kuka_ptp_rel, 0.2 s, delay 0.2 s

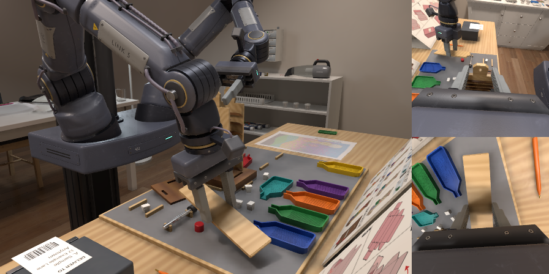R joints 17 46 9 77 -17 52 17, 575 -275 75, 9 21 -97, -32 -92 -23, 47. L joints 11 39 34 104 32 37 -102, 441 -67 229, -3 -86 -50, -100 3 0, 46. Torso joints 535. Base. Camera 853 -721 354, -54 80 -28, 83 56 -1

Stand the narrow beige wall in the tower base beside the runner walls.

R: PTP_REL {A1 1.23, A2 -1.01, A3 1.11, A4 1.25, A5 4.81, A6 2.25, A7 3.36}
R: GRIP(36.7)
L: PTP_REL {A1 0.86, A2 -1.05, A3 0.09, A4 0.11, A5 -0.07, A6 1.21, A7 0.07}
